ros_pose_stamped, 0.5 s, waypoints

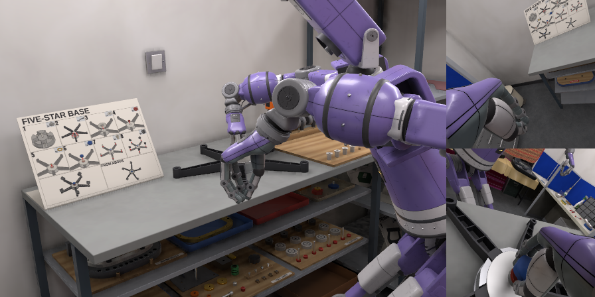R 421 -450 64, -2 0 -100, -10 99 0, 21, tips 9 27 122, 25 59 123, 8 66 124, -10 42 56. L 378 339 222, 0 0 -100, -97 24 0, 0, tips 14 -41 123, 22 -50 125, 4 -50 125, -13 -51 122. Base. Camera 340 1218 582, 8 -95 -29, -100 -7 -4
right_pose: {position: {x: 0.4207, y: -0.4496, z: 0.0643}, orientation: {x: 0.052, y: -0.999, z: -0.001, w: 0.011}}
right_gripper: {position: 0.0212}
right_thumb: {thumb_x: 0.0095, thumb_y: 0.0267, thumb_z: 0.1221}
right_index: {index_x: 0.0247, index_y: 0.0595, index_z: 0.1233}
right_middle: {middle_x: 0.0084, middle_y: 0.0663, middle_z: 0.1237}
right_ring: {ring_x: -0.0099, ring_y: 0.0422, ring_z: 0.0564}
left_pose: {position: {x: 0.3780, y: 0.3388, z: 0.2224}, orientation: {x: -0.617, y: 0.787, z: 0.000, w: 0.000}}
left_gripper: {position: 0.0000}
left_thumb: {thumb_x: 0.0140, thumb_y: -0.0412, thumb_z: 0.1232}
left_index: {index_x: 0.0217, index_y: -0.0502, index_z: 0.1254}
left_middle: {middle_x: 0.0042, middle_y: -0.0497, middle_z: 0.1250}
left_ring: {ring_x: -0.0130, ring_y: -0.0511, ring_z: 0.1217}
base: {forward: 0.0000, left: 0.0000, turn_left: 0.000}

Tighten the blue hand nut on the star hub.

right_pose: {position: {x: 0.4234, y: -0.4521, z: 0.0552}, orientation: {x: -0.456, y: -0.890, z: 0.007, w: 0.001}}
right_gripper: {position: 0.0057}
right_thumb: {thumb_x: 0.0190, thumb_y: 0.0596, thumb_z: 0.1095}
right_index: {index_x: 0.0211, index_y: 0.0453, index_z: 0.1179}
right_middle: {middle_x: 0.0055, middle_y: 0.0470, middle_z: 0.1168}
left_pose: {position: {x: 0.3800, y: 0.3379, z: 0.2222}, orientation: {x: -0.617, y: 0.787, z: 0.001, w: 0.000}}
left_thumb: {thumb_x: 0.0149, thumb_y: -0.0435, thumb_z: 0.1225}
left_index: {index_x: 0.0213, index_y: -0.0476, index_z: 0.1247}
left_middle: {middle_x: 0.0043, middle_y: -0.0486, middle_z: 0.1244}
left_ring: {ring_x: -0.0130, ring_y: -0.0510, ring_z: 0.1217}
base: {forward: 0.0001, left: -0.0001, turn_left: 0.000}
